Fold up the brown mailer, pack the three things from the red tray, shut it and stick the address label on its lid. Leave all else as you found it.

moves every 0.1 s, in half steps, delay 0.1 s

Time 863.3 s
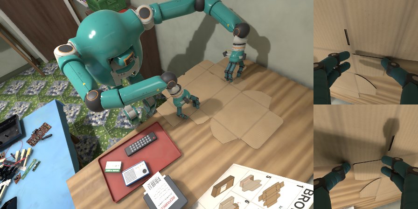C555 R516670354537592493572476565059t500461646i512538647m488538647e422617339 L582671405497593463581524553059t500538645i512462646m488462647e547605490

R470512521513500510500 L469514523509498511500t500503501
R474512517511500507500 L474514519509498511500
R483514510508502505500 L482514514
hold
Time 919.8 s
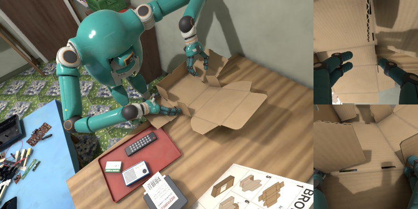C555 R491670370574545550558496418126t500417640i512584640m488582641e373655337 L535647405523589460591494540049t500534646i512467647m488467646e542589500

Rt500495497i500504498m500506497 L495442548531578493500
Rt500493496i500506496m500509494 L497448546527582489500
L504460541519580488500
Ri500503498 L506480523509548491500
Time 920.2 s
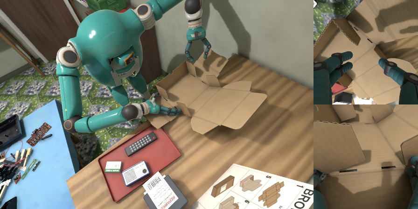C555 R491670370574545550558496418126t500411637i512588638m488587638e374655337 L534636414510594469598486487049t500534646i512467647m488467646e539585506

hold
hold
L500500500
hold
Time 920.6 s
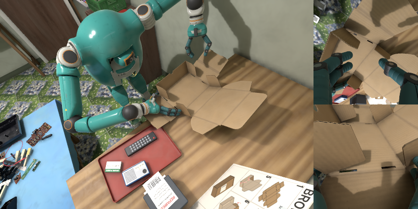C555 R491671370574546550558496418126t500409635i512590636m488590636e374655337 L535635416508595470595483474049t500534646i512467647m488467646e538584508

L502496504500512498500
R500500498 L506490515503536492500
L513488524502560486500
L519488530498576484500
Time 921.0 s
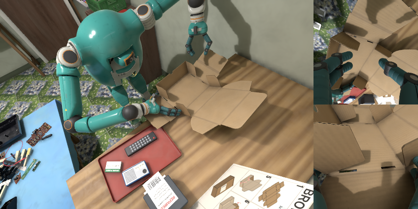C555 R491670369574545550558496418126t500409635i512590636m488590636e374655337 L536633419506595469584479450049t500534646i512467647m488467646e536583512

L523488533496582481500
L526490533494586481500
L533494532492588479500
L539504530491584477500
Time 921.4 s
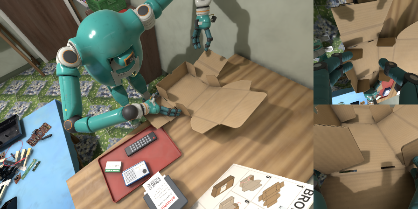C555 R491670370574545550558496418126t500409635i512590636m488590636e374655337 L541631425498593464542468415049t500534646i512467647m488467646e530580519

L545516531487580476500
L557528531483576476500e486504521
L565536527481572476500
L568540526479572475500
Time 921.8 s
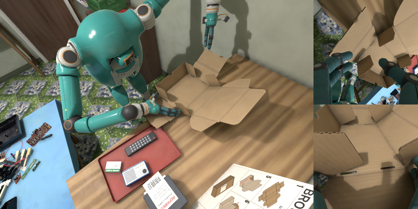C555 R491670370574545550558496418126t500409635i512590636m488590636e374655337 L552635432491590457482456412049t500534646i512467647m488467646e526579524

L568542526479570475500
L568542526479570475500
L568540526479570475500
L556534522482558478500
